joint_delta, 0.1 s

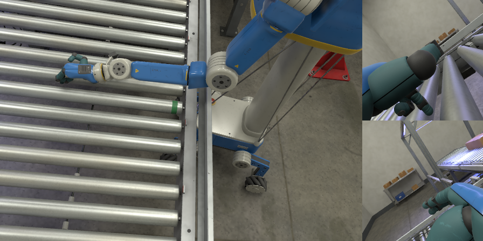R joints 124 51 -125 144 0 -74 -143, 495 20 439, 44 86 -24, 89 -45 2, 96, tips 15 -12 123, 21 106 124, 4 106 125. L joints 14 8 6 67 -42 -16 58, 684 330 8, 56 10 -83, -77 -32 -55, 0, tips 63 -57 51, 17 -50 125, 6 -43 75. Torso joints 660. Camera 295 949 942, -3 -53 -85, -97 -20 16

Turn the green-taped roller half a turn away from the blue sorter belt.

R500499501500501500500500 L503502519476486527507500t500500501i500500500m500500500
